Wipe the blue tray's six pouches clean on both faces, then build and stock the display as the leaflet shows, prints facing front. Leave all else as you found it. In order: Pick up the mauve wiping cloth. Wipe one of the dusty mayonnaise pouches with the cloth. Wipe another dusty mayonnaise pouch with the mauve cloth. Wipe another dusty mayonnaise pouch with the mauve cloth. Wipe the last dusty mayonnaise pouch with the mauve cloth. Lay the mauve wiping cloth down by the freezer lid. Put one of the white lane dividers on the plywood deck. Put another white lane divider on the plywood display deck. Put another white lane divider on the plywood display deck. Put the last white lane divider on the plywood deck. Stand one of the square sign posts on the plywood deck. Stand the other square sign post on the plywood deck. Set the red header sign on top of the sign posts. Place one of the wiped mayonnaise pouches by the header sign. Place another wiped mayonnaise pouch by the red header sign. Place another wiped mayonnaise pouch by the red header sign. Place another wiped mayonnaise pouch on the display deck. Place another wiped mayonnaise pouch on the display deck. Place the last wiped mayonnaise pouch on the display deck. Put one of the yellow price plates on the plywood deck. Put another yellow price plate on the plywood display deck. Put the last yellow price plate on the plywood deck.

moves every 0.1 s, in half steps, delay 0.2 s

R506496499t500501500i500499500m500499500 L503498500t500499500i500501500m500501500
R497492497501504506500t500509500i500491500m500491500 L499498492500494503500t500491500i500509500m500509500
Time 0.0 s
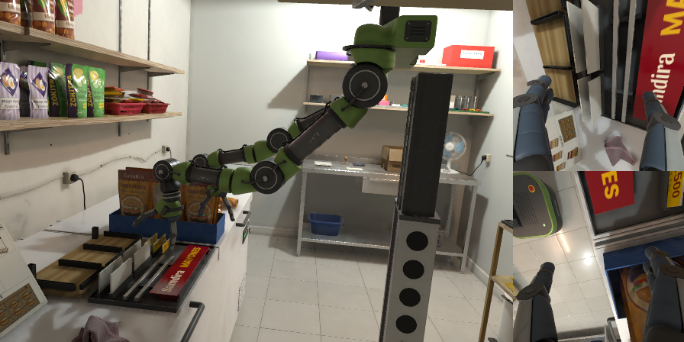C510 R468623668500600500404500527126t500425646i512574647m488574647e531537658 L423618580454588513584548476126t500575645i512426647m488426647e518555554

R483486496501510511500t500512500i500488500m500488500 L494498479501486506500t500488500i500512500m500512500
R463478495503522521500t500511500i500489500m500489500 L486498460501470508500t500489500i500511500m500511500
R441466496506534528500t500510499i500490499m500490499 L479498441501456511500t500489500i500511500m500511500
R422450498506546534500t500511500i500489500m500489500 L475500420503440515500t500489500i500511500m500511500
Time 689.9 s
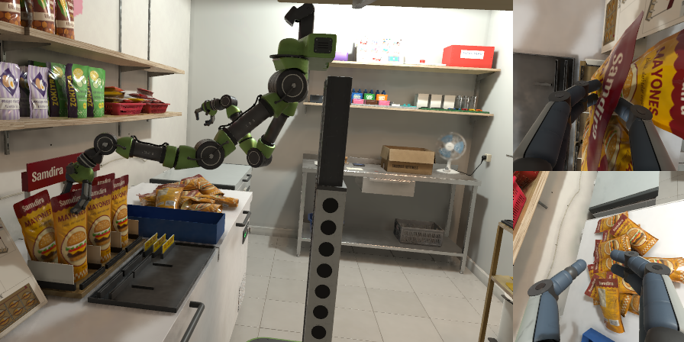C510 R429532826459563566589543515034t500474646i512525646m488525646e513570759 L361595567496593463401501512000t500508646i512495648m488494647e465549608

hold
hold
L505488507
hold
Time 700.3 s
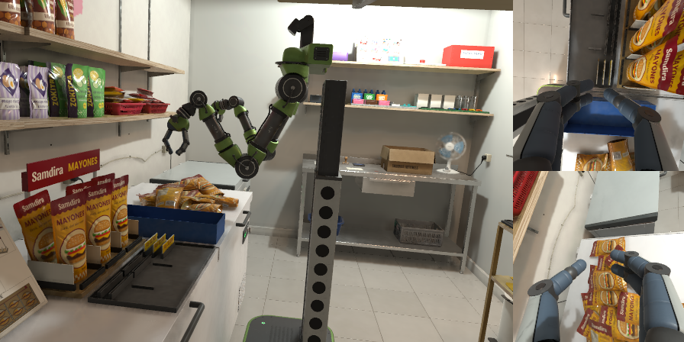C510 R436532883459563566589543515034t500474646i512525646m488525646e520571816 L424556660496594466401501512014t500516645i512485647m488485646e498571680

R503550500e500548500 L503550500e502550501
R503560500e504556495 L503562500e507556501
R503564500e507558495 L503564500e507558501
R503558500e503556497 L504560498e504556501
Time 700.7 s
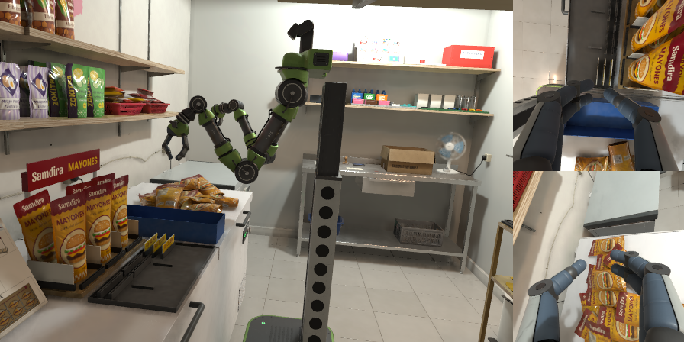C510 R436540883459563566589543515034t500474646i512525646m488525646e520579816 L423563660496594466401501512014t500516645i512485647m488485646e498578680

R503554500e500554500 L504554498e500554500
R503552500e497552500 L504552498e497554500
R501552498e497554500 L501554498e497554500
R501554498e498554499 L501554498e499554502
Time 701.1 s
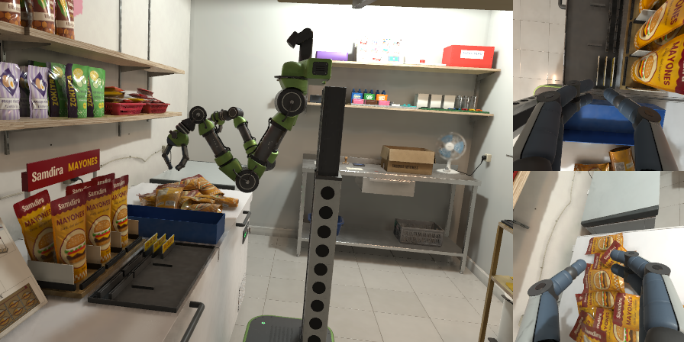C510 R436550883459563566589543515034t500474646i512525646m488525646e521588816 L424573660496594466401501512014t500516645i512485647m488485646e499588680

R501550498e497552500 L501552498e497552500
R504552498e500552500 L503552500e500552500
R504550498e500552500 L503552500e500552500
R504550498e499552502 L503550500e499552502
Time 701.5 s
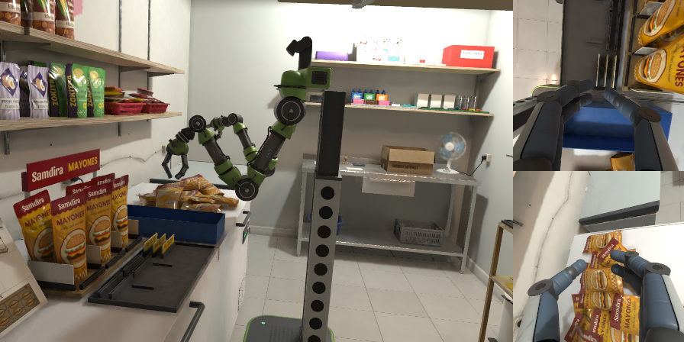C510 R436559883459563566589543515034t500474646i512525646m488525646e521597816 L424582660496594466401501512014t500516645i512485647m488485646e499597680

R503550500e497552500 L503552500e497552500
R503550500e496552502 L501550498e497552500
R501552498e497552500 L501552498e497552500
R501552498e498552499 L501552498e497552500
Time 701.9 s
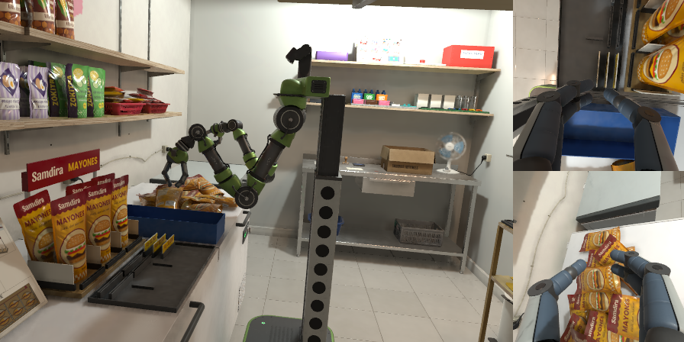C510 R436569883459563566589543515034t500474646i512525646m488525646e521606816 L424592660496594466401501512014t500516645i512485647m488485646e499606680

R501552498e500552500 L503552500e500552500
R503548500e497550500 L503550500e497552500
R503548500e497552500 L503550500e497552500
R503550500e497552500 L503550500e497552500
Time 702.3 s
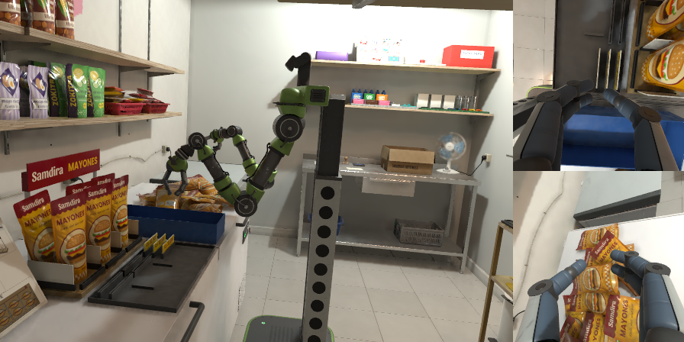C510 R436577883459563566589543515034t500474646i512525646m488525646e521615816 L424600660496594466401501512014t500516645i512485647m488485646e499614680

R503552500e500554500 L501552498e498552499
R503550500e497552500 L501550498e497552500
R501550498e497552500 L501550498e497552500
R501546498e495550503 L503546500e494550501
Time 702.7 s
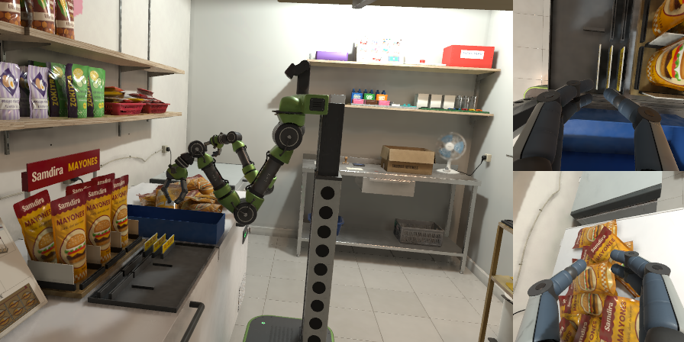C510 R436585883459563566589543515034t500474646i512525646m488525646e521624816 L424609660496594466401501512014t500516645i512485647m488485646e499623680

R501538498e491548505 L503540500e490548500
R503526500e493536505 L503528500e490536500
R503514500
hold
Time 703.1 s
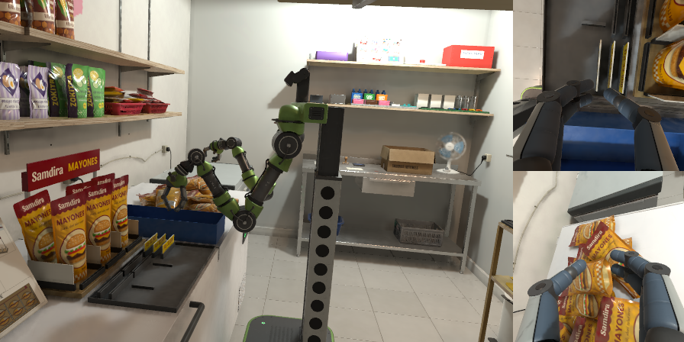C510 R436593883459563566589543515034t500474646i512525646m488525646e520632816 L424617660496594466401501512014t500516645i512485647m488485646e498631680

hold
hold
L503532500
L503562500
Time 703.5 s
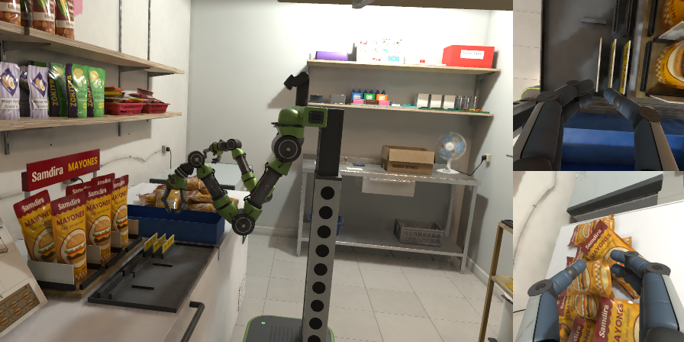C510 R436594883459563566589543515034t500474646i512525646m488525646e520632817 L424617660496594466401501512014t500516645i512485647m488485646e497632680

L503588500
L504594498500500503500
L504586498
L503570500
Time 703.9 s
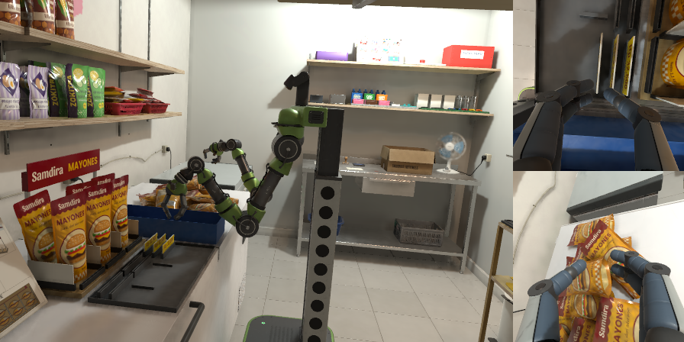C510 R436594883459563566589543515034t500474646i512525646m488525646e520632817 L424627660497594466401501512014t500516645i512485647m488485646e506636681

L503542500
hold
L503506500
hold
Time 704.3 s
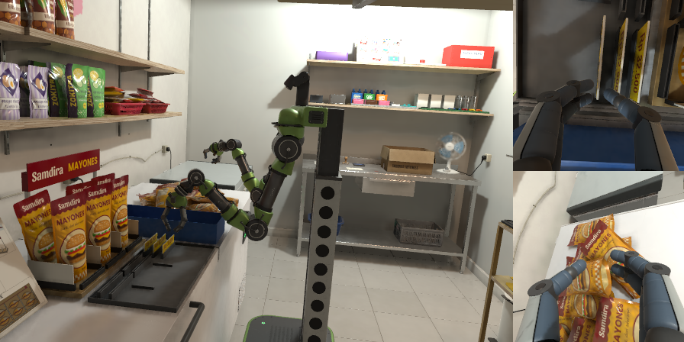C510 R436594883459563566589543515034t500474646i512525646m488525646e520632817 L424638660496594466401500512014t500516645i512485647m488485646e513638681

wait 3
L501500498
L500500497
hold
hold
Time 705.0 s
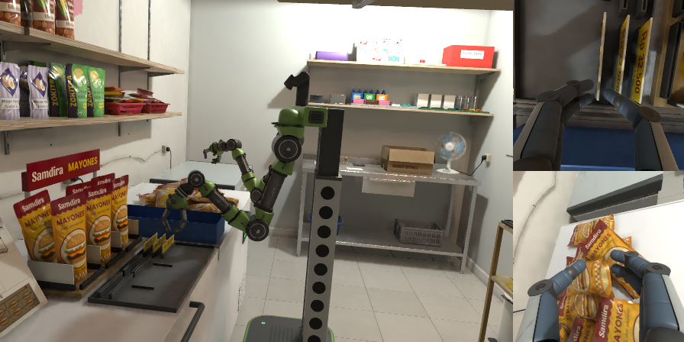C510 R436594883459563566589543515034t500474646i512525646m488525646e520632817 L424639660496594466401500512014t500516645i512485647m488485646e513638681

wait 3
L503514500
L503528500
L503536500
L503534500
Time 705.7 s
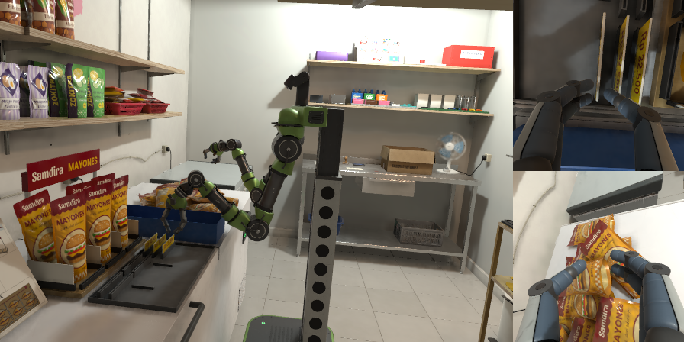C510 R436594883459563566589543515034t500474646i512525646m488525646e520632816 L424640660495594466401500512014t500516645i512485647m488485646e514638681

L503524500
hold
L502504501500500500500
Lt500496500i500504500m500504500
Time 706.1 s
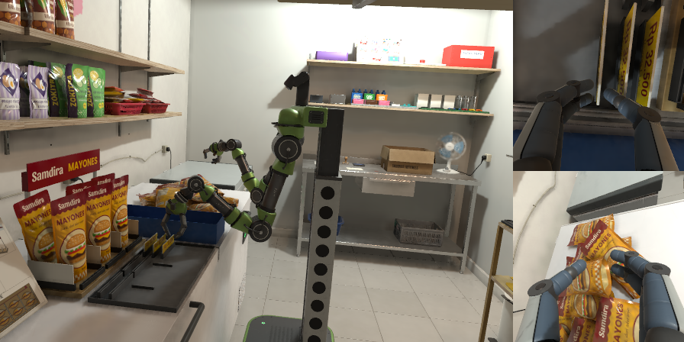C510 R436594883459563566589543515034t500474646i512525646m488525646e520632816 L424645660496594466401500512014t500516645i512485647m488485646e517639681

Li500505500m500505500
Lt500495500i500505500
Lt500495500i500505500m500505500
Lt500495500i500505500m500505500
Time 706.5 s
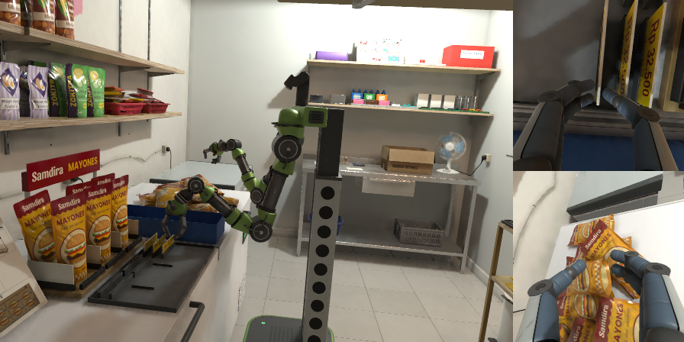C510 R436594883459563566589543515034t500474646i512525646m488525646e520632817 L424645660496594466401500512008t500513645i512488647m488488647e517639681

Lt500495500i500505500m500505500
Lt500499500i500501500m500501500
Lt500492496i500506497m500506497
Lt500484491i500513494m500512494
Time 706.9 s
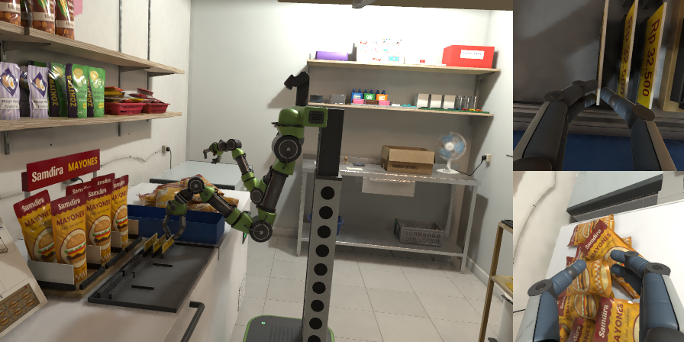C510 R436594883459563566589543515034t500474646i512525646m488525646e520632816 L424645660496594466401500512001t500510646i512492647m488492647e517639681

Lt500479487i500517491m500517491
hold
Lt500480489i500518491m500517492
Li500517492
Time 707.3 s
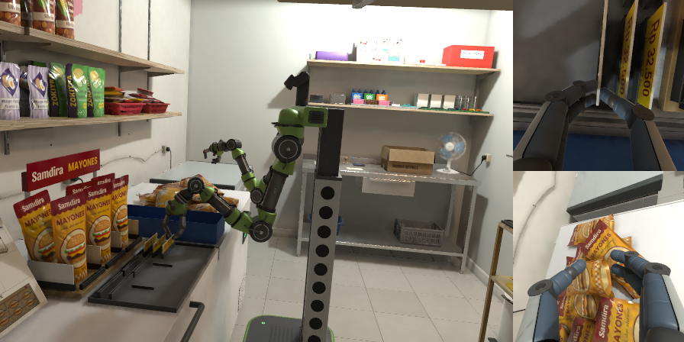C510 R436594883459563566589543515034t500474646i512525646m488525646e520632816 L424645660496594466401500512000t500508644i512492646m488493646e517639681

L501498498
L501498498500500500500
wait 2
L501472498
L500442497
L494410485500500500500
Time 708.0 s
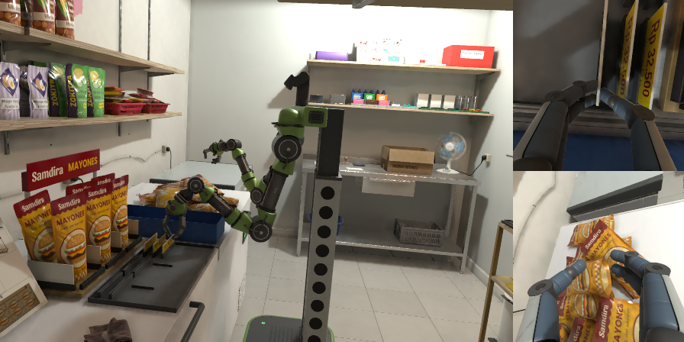C510 R436594883459563566589543515034t500474646i512525646m488525646e520632816 L424645660496594466401500512000t500508644i512493646m488493646e516639681

L487402466498500499500
L471424432
L458458400497498497500
L450484378497498495500
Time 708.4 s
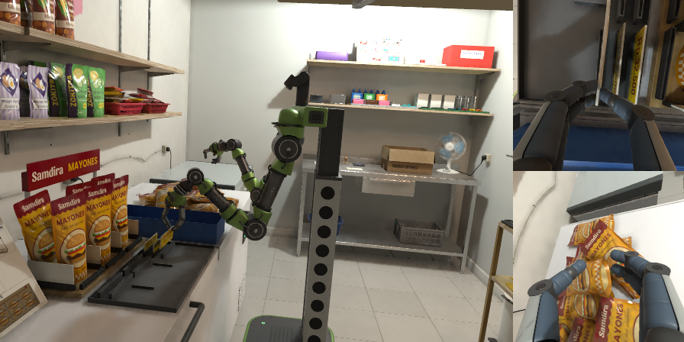C510 R436594884459563566589543515034t500474646i512525646m488525646e520632816 L422632657496594466401500512000t500508644i512492646m488493646e505635679

L446496370495498496500
L446498367495498496500
L444500366495498496500
L443500368t500481490i500518491
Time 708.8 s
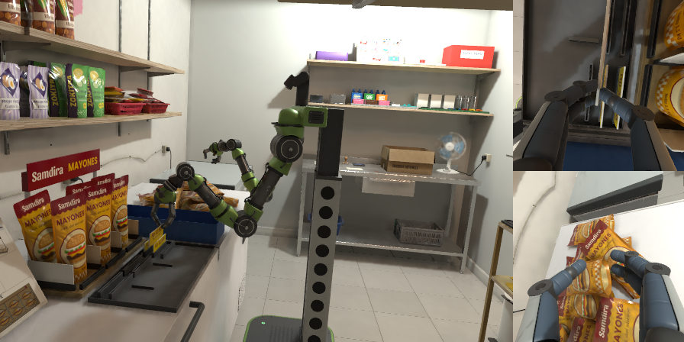C510 R436594883459563566589543515034t500474646i512525646m488525646e520632816 L414629637499593464401503511000t500508644i512492646m488493646e495630671

L443500368494498498500
L445500369
L445498369494498498500
L445498369
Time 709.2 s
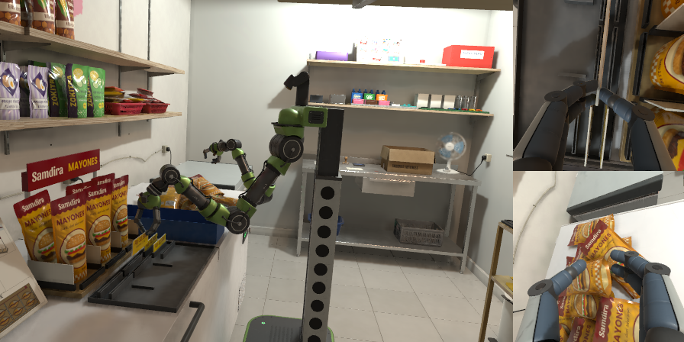C510 R436594883459563566589543515034t500474646i512525646m488525646e520632817 L404629615502592462401506510000t500508644i512493646m488493646e486622660

L443500370494500498500
L441502376494500498500
L441506389
L440516419
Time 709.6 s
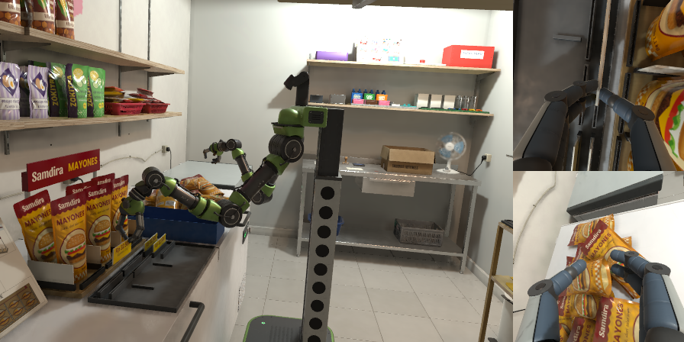C510 R436594883459563566589543515034t500474646i512525646m488525646e520632816 L394629593504591460401508509000t500508644i512493646m488493646e478611649

L440524453497500500500
L444530483
L452528499
L469520506
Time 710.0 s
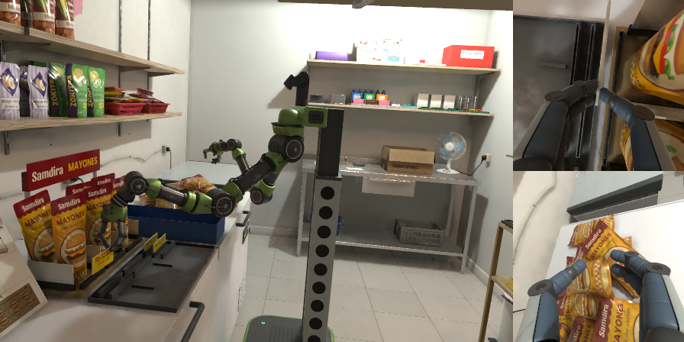C510 R436594883459563566589543515034t500474646i512525646m488525646e520632816 L384632580506591459401510508000t500508644i512493646m488493646e471599643

L485510506
hold
hold
hold
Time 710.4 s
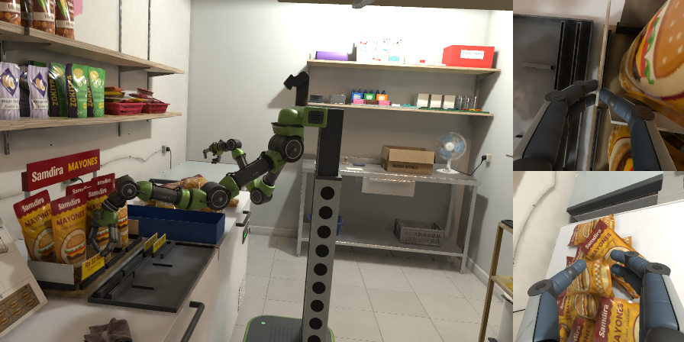C510 R436594883459563566589543515034t500474646i512525646m488525646e520632816 L379636580506591458401510508000t500508644i512493646m488493646e468595643

hold
hold
hold
L502496504
hold
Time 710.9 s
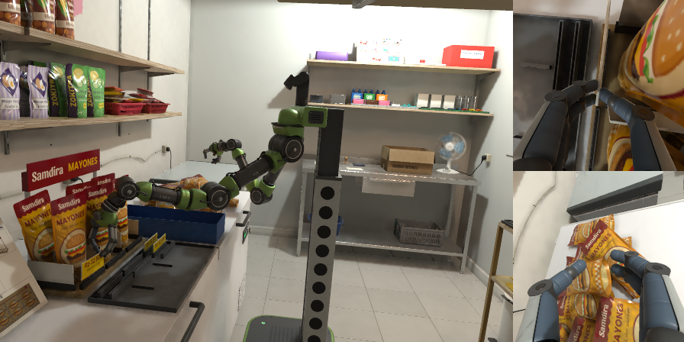C510 R436594883459563566589543515034t500474646i512525646m488525646e520632816 L378636580505591458401509508000t500508644i512493646m488493646e468596643

hold
Lt500482491
hold
hold
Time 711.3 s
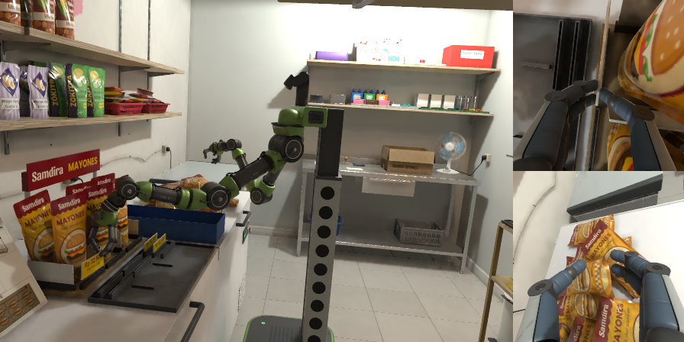C510 R436594883459563566589543515034t500474646i512525646m488525646e520632816 L378636580505591458401509508000t500508644i512493646m488493646e468596643

L502506501
L502516501
L503518505
L504512508
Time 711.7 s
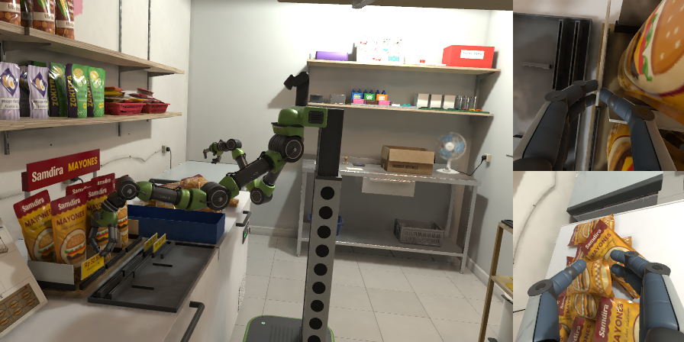C510 R436594883459563566589543515034t500474646i512525646m488525646e520632816 L378636580505591458401510508000t500508644i512493646m488493646e468596643

L502506507503498500500
L502502504506498499500
L503500500506500499500
L503500497506500499500
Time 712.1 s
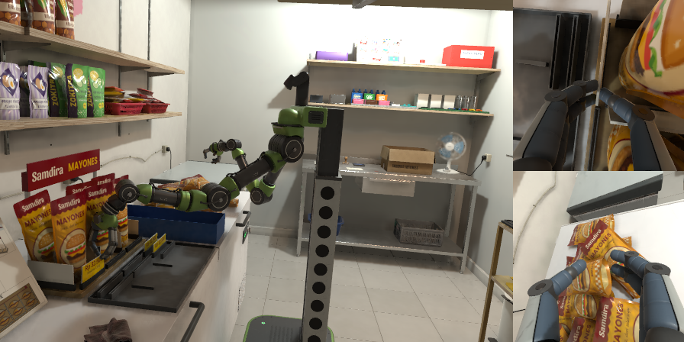C510 R436594883459563566589543515034t500474646i512525646m488525646e520632816 L378639581506591459401510508000t500508644i512493646m488493646e468596644

L503498497506500499500
L503498497508500499500
L503500497
L503502497506500499500
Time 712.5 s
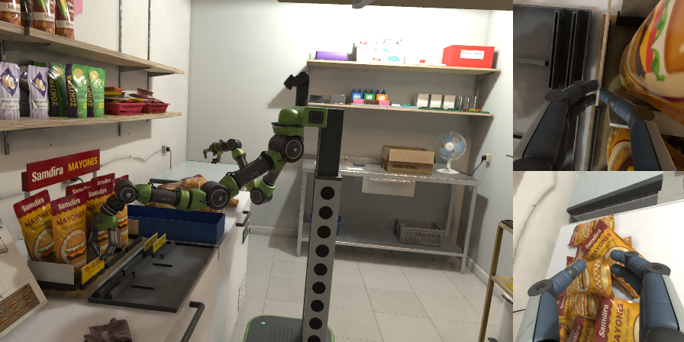C510 R436594883459563566589543515034t500474646i512525646m488525646e520632816 L378639580506592462401510508000t500508644i512493646m488493646e468594642

hold
hold
Li500518490m500517491
hold
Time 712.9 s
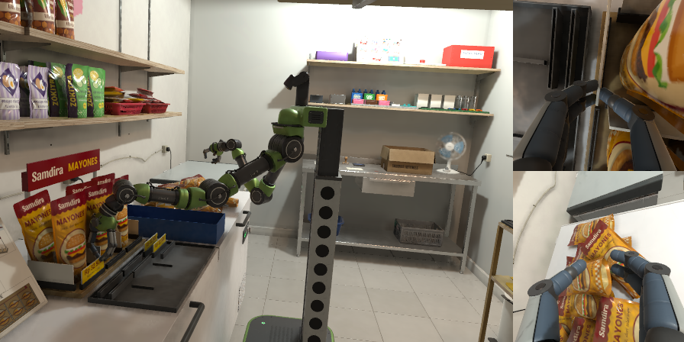C510 R436594883459563566589543515034t500474646i512525646m488525646e520632816 L378640580507593465401510508000t500508644i512493646m488493646e467592641

hold
L502506501
L502512501t500486494i500514494m500513494
L502512501t500495498i500505498m500505498
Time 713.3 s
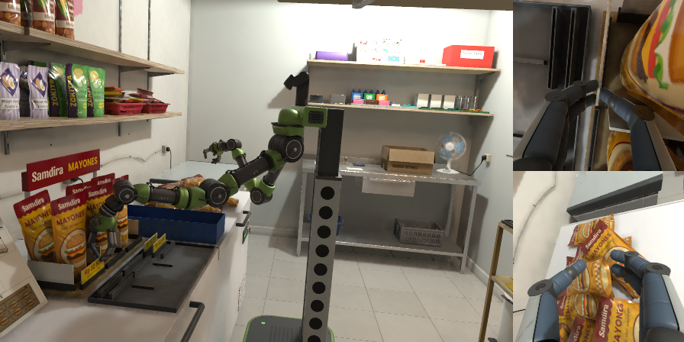C510 R436594883459563566589543515034t500474646i512525646m488525646e520632816 L378640580507593465401510508000t500508644i512493646m488493646e467592641

Lt500501500i500499500m500499500
Lt500502500i500498500m500498500
Lt500503500i500497500m500497500
Lt500504500i500496500m500496500
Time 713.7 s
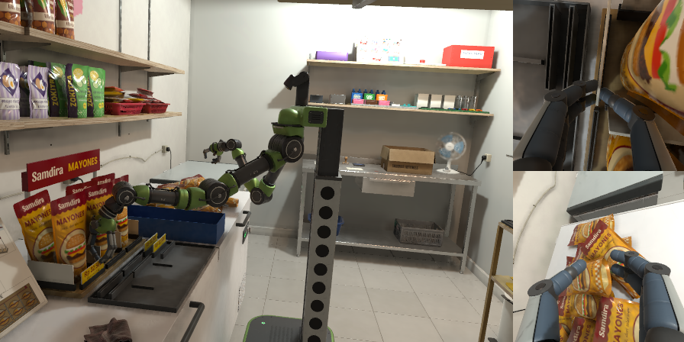C510 R436594883459563566589543515034t500474646i512525646m488525646e520632816 L378642580507593465401510508002t500510645i512491647m488491647e467592641

Lt500506500i500495500m500495500
Lt500504500
hold
Lt500501501
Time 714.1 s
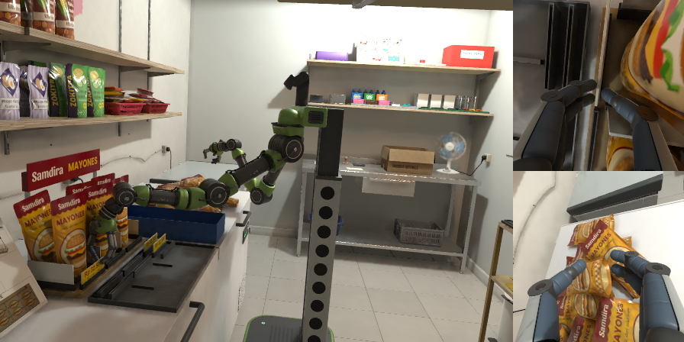C510 R436594883459563566589543515034t500474646i512525646m488525646e520632816 L378642580507593465401510508010t500514645i512487647m488487646e467592641

Li500499500m500499500
hold
hold
L510476500
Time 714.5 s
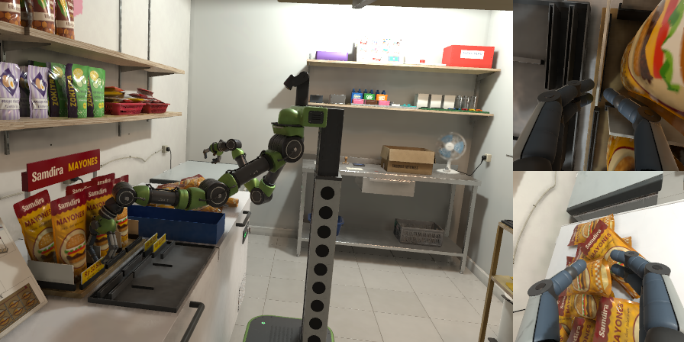C510 R436594883459563566589543515034t500474646i512525646m488525646e520632816 L378642580507593465401510508014t500516646i512485647m488485647e467592641

L520456501
L552446499
L581448505
L592460537502500501500
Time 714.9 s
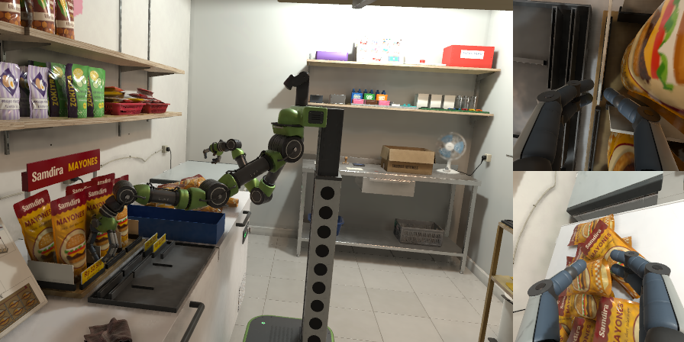C510 R436594883459563566589543515034t500474646i512525646m488525646e520632816 L380638580506593465401510509014t500516646i512485647m488485647e469595641

L581472575
L563482609503502503500
L549488626503502503500
R502500501 L541492632502502504500
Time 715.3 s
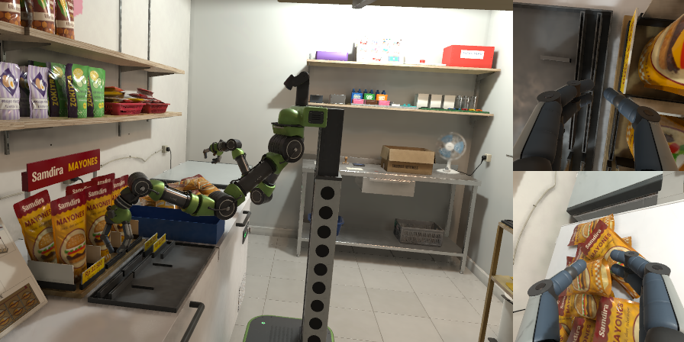C510 R436594883459563566589543515034t500474646i512525646m488525646e520632816 L393632586505594465401509509014t500516646i512485647m488485647e478610647

L538494633
L538496633503500503500
L538496633503500503500
L538496633505500504500
